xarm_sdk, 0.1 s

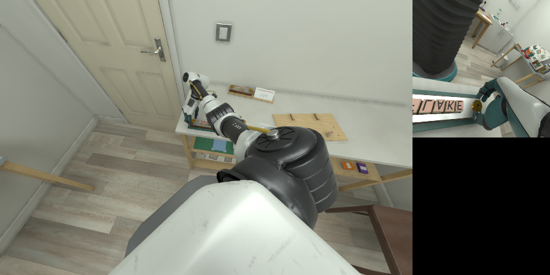R 486 -352 49, 0 0 -100, -16 99 0, 30, tips 15 24 124, 24 69 125, 6 69 125, -10 40 66, -21 39 59. Base. Head -43 58. Camera 45 -51 708, 38 -35 -85, -68 -73 0
arm.set_servo_cartesian([485.7, -351.8, 48.7, 180.0, 0.1, -170.6])
arm.set_gripper_position(265)
arm.move_thumb(14.7, 24.2, 124.3)
arm.move_index(23.8, 69.3, 125.3)
arm.move_middle(5.8, 69.0, 125.0)
arm.move_ring(-9.7, 40.1, 66.2)
arm.move_little(-21.4, 39.2, 59.3)
base.move(0.0, 0.0, 0.0)
head.move(-42.8, 58.3)

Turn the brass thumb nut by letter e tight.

arm.set_servo_cartesian([484.3, -353.1, 48.5, 180.0, 0.1, -170.6])
arm.set_gripper_position(267)
arm.move_thumb(14.8, 24.0, 124.3)
arm.move_index(23.8, 68.5, 125.3)
arm.move_ring(-9.7, 40.2, 65.8)
arm.move_little(-21.4, 39.0, 59.3)
base.move(-0.1, -0.1, 0.0)
